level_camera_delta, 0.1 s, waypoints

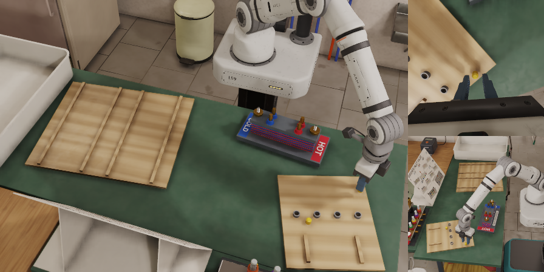R 448 1112 844, 0 100 0, 64 0 77, 26. Base. Camera 1156, 0 74 68, 100 0 0

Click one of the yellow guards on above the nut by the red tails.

R499510499500501499500 B500500500
